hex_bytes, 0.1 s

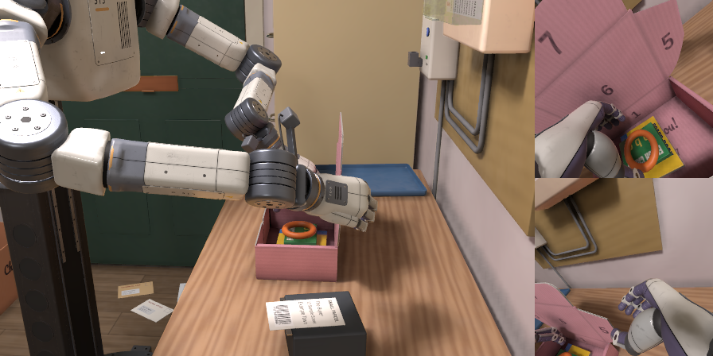R 120 355 865, 8 57 82, 99 1 -11, 30, tips 15 25 124, 21 69 125, 4 70 125, -13 70 121, -27 72 109. L 60 461 1103, 3 100 0, -99 3 11, 81, tips 15 1 124, 21 -95 125, 4 -95 125, -13 -95 122, -27 -96 107. Base. Camera 1331, -1 34 94, 100 2 0

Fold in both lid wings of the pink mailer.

7E47C67D67D0801821AFE8008008008008008008008008008008008008008008008228077FE80180383928880080080080080080080080080080080080080080080080B7A7837
